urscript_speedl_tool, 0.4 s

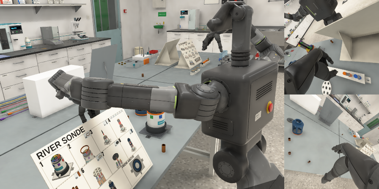R 412 240 1403, 0 100 0, -69 0 72, 96, tips 15 -12 123, 21 106 124, 4 106 125, -13 107 122, -28 104 102. L -234 456 902, 1 100 0, -99 1 -10, 12, tips 15 -28 124, 16 -65 126, 6 -44 74, -10 -40 66, -21 -39 59. Base. Camera 626, -1 34 94, 100 3 0

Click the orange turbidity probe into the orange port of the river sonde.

speedl(in_tool([0.002, 0.000, -0.001, 0.00, 0.00, 0.00]), a=5) # right
rq_move(0) # right
set_thumb([0.000, 0.000, 0.000]) # right
set_index([0.000, 0.000, 0.000]) # right
set_middle([0.000, 0.000, 0.000]) # right
set_ring([0.000, 0.000, 0.000]) # right
set_little([0.000, 0.000, 0.000]) # right
speedl(in_tool([0.031, 0.055, 0.100, 0.00, 0.00, -0.10]), a=5) # left
rq_move(224) # left
set_thumb([0.000, 0.000, 0.000]) # left
set_index([0.000, 0.000, 0.000]) # left
set_middle([0.000, 0.000, 0.000]) # left
set_ring([0.000, 0.000, 0.000]) # left
set_little([0.000, 0.000, 0.000]) # left
set_base([0.000, 0.000, 0.000])
